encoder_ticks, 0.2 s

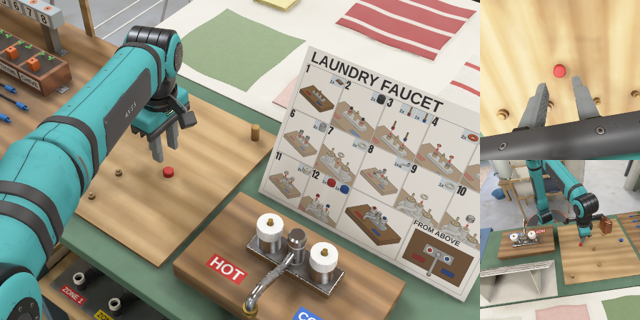R joints -16 0 104 0 76 -66, 631 167 82, 0 0 -100, -99 13 0, 33. Camera 4 -327 873, 61 32 -72, 47 -88 0
1863,2051,3226,2048,2913,1294,33

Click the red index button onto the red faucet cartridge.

1863,2058,3258,2048,2874,1293,33
